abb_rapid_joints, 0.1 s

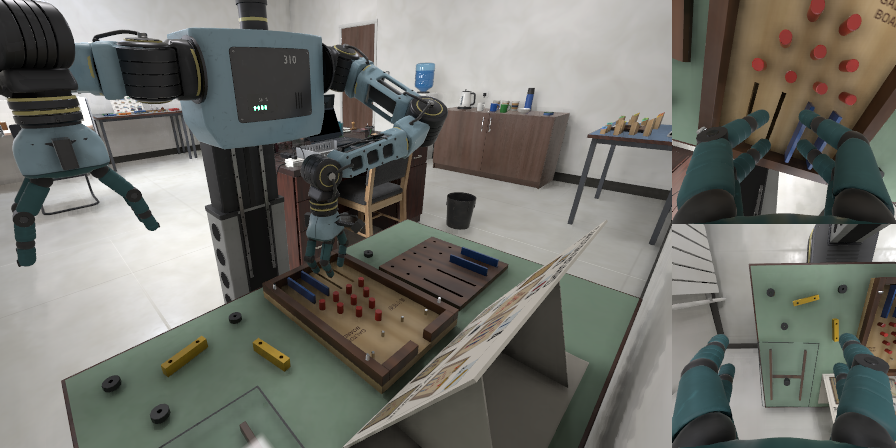R joints 83 111 -77 134 96 -92 -67, 289 -410 1079, 0 0 -100, 0 100 0, 112, tips 19 -66 131, 19 66 131, -19 66 131, -19 -66 131. L joints 65 15 -106 111 58 -81 -148, 281 -9 855, 2 3 -100, 34 -94 -2, 30, tips 19 23 131, 19 -23 131, -19 -23 131, -19 23 131. Torso joints 780. Base. Camera 786 -434 1256, -68 61 -41, 67 74 -2
T_ROB_R: MoveAbsJ [82.6,111.3,-77.1,134.1,96.0,-92.5,-66.8], vmax, fine, tool0;
T_ROB_R: g_MoveTo 111.7;
T_ROB_R: Set_thumb [18.6,-65.9,131.1];
T_ROB_R: Set_index [18.6,65.7,131.2];
T_ROB_R: Set_middle [-18.6,65.7,131.2];
T_ROB_R: Set_ring [-18.6,-65.7,131.2];
T_ROB_L: MoveAbsJ [65.1,15.2,-106.0,110.7,58.2,-80.8,-148.3], vmax, fine, tool0;
T_ROB_L: g_MoveTo 29.7;
T_ROB_L: Set_thumb [18.9,22.8,131.0];
T_ROB_L: Set_index [18.6,-23.1,131.1];
T_ROB_L: Set_middle [-18.6,-23.1,131.1];
T_ROB_L: Set_ring [-18.6,23.0,130.7];
Set_torso [780.4];
Set_base [0.0,0.0,0.0];

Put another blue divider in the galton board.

T_ROB_L: MoveAbsJ [63.3,28.0,-101.2,113.3,58.6,-80.5,-130.1], vmax, fine, tool0;
T_ROB_L: g_MoveTo 29.6;
T_ROB_L: Set_thumb [18.9,23.6,131.4];
T_ROB_L: Set_index [18.6,-23.8,131.1];
T_ROB_L: Set_middle [-18.6,-22.7,131.0];
T_ROB_L: Set_ring [-18.6,23.1,130.6];
Set_base [-0.2,0.0,0.0];
